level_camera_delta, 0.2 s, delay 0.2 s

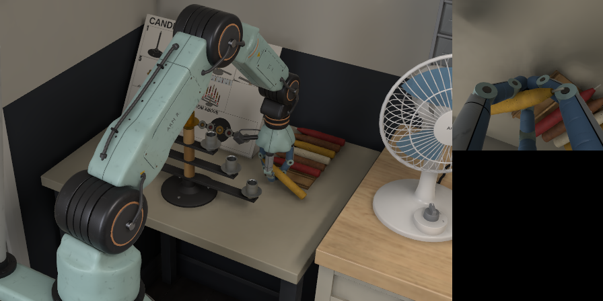R 140 1006 1422, 0 100 1, 36 -1 93, 0, tips 0 -8 146, 6 3 147, -7 4 147. Base. Camera 1039, 1 55 83, 100 -2 0

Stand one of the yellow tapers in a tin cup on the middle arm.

R497517497500499499500t500503498i497498497m504498497 B500500500
